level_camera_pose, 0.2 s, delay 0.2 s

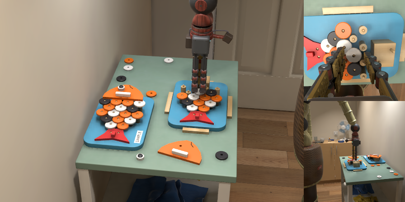R 140 806 1342, 0 100 0, 15 0 99, 40. Base. Camera 1669, -1 55 84, 100 2 0
R535701586500600500515500599040 B500500500

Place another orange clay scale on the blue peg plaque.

R516699593500600500515500599043
